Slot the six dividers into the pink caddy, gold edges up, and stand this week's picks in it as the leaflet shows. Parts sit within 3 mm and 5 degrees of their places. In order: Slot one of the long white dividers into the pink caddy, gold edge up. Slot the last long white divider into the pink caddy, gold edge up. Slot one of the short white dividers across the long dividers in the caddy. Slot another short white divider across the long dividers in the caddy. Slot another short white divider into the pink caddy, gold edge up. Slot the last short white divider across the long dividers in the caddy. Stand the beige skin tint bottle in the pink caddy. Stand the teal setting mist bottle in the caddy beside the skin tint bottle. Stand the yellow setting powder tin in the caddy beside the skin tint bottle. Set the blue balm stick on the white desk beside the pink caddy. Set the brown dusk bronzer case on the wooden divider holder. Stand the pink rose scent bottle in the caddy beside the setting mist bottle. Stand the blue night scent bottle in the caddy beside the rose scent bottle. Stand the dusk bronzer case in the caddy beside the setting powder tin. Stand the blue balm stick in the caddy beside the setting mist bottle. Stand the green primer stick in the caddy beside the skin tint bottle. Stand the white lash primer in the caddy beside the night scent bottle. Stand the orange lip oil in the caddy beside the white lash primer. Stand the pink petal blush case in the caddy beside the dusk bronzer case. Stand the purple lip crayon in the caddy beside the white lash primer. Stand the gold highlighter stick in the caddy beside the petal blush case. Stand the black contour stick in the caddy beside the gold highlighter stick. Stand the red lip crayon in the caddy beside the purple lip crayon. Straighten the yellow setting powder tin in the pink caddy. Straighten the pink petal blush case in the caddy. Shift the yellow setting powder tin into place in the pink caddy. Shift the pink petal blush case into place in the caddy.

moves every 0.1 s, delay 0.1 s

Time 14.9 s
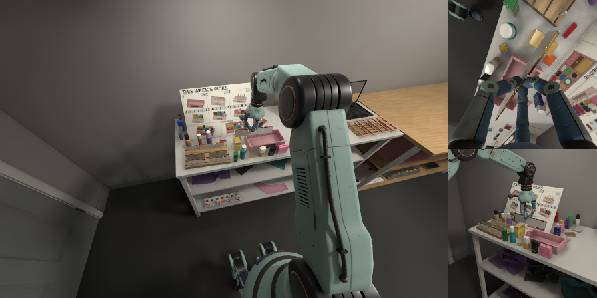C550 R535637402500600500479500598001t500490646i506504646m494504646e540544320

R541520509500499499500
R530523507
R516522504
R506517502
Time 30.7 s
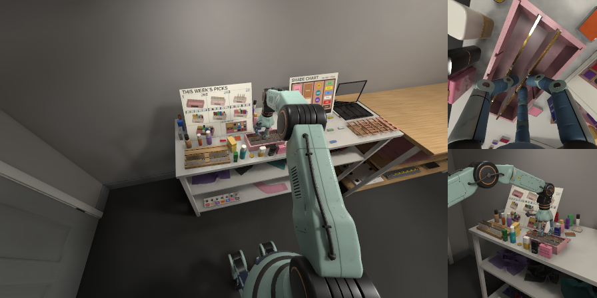C550 R553662413503600495477505597014t500484646i513508646m488508646e548569334

R500483500
R500484500
R500489500
R500495500
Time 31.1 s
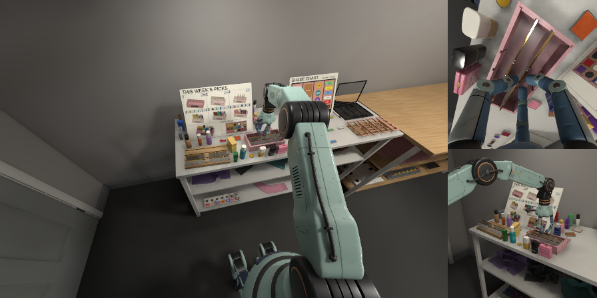C550 R553655413503600495477505597014t500484646i513508647m488508646e548566333

hold
hold
R491487495500501500500t500496500i504502500m495502500
R481475489
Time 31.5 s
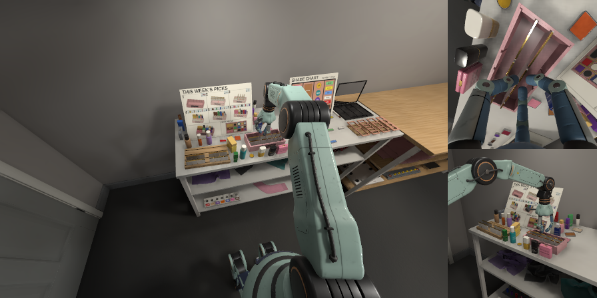C550 R553654413503600495477506597015t500484646i513508647m487508646e548566333

R469476481501501500500
R460485475
R454492472501501501500t500499500
R454498472
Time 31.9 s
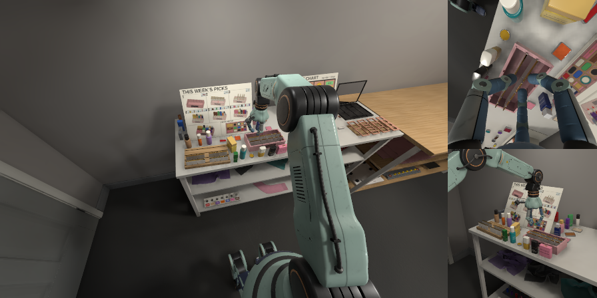C550 R538645404503600497478504598023t500480646i517510647m483510646e542552326

R454500472500501501500
R453500472500502501500
R454500472501502501500
R454500472
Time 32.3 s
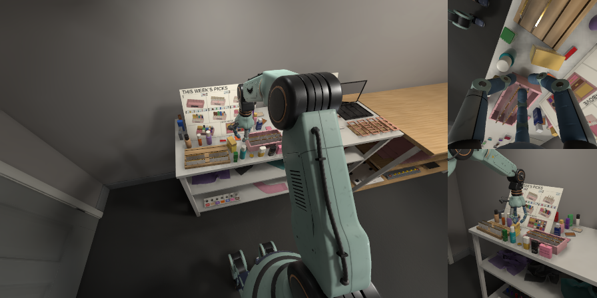C550 R518645392502600498481502598024t500480646i517510647m483510646e533542318

R454500472501501501500
R454502472
R456506473500501501500
R460510476500501501500
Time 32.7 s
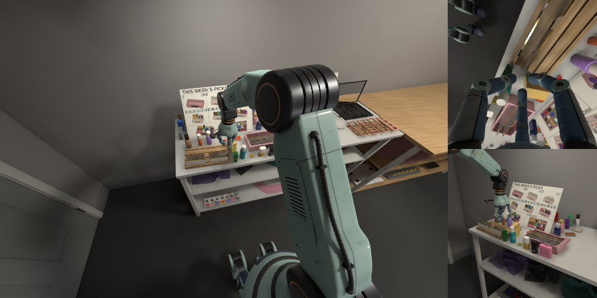C550 R498646379501600499482501598024t500480646i517510647m483510646e525537311

R472514483
R484515490500501501500
R493511496
R497505499
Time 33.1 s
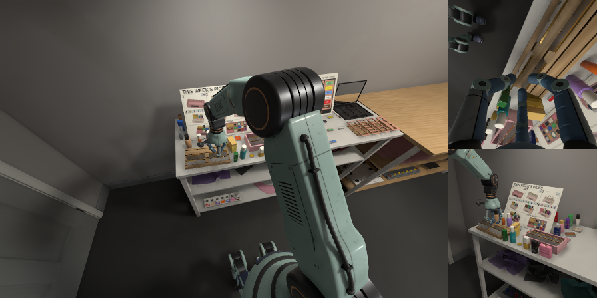C550 R487651373500600500483500599024t500480646i517510647m483510646e519537309

hold
hold
hold
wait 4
R500512500500499500500
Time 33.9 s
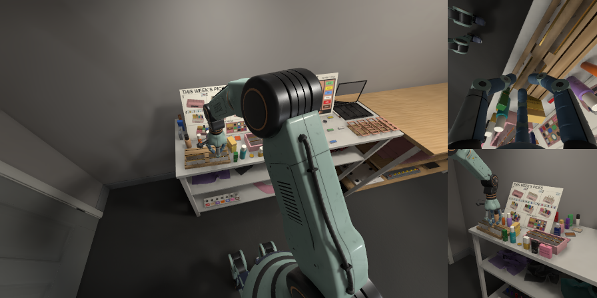C550 R487652373500600500483500599024t500480646i517510647m483510646e519538309

R500523500
R500523500
R500517500
R501509500
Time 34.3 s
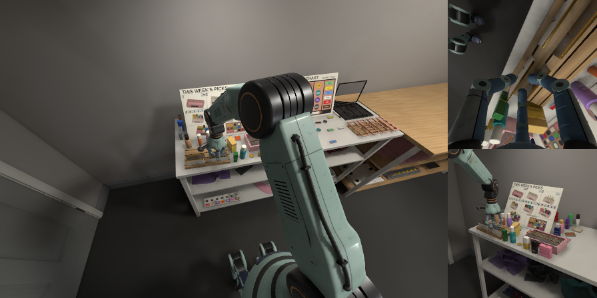C550 R487659372500600499482501598024t500480646i517510647m483510646e517541312

hold
R500500499
hold
hold
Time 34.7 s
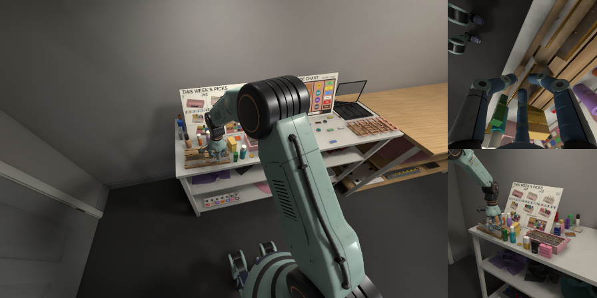C550 R487662373500600500483500598024t500480646i517510647m483510646e517542313

hold
Rt500505500i495497500m504498500
hold
Rt500505500i495497500m504498500
Rt500505500i495497500m504498500
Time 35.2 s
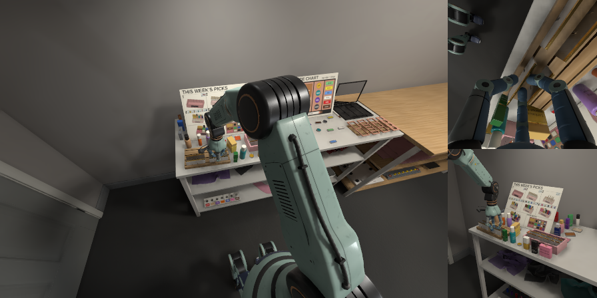C550 R487662372500600500482500598017t500483646i514508647m485509646e517542313

Rt500505500i495497500m504498500
Rt500505500i495497500m504498500
Rt500505500i495497499m504497500
Rt500499500i499499499m504497500
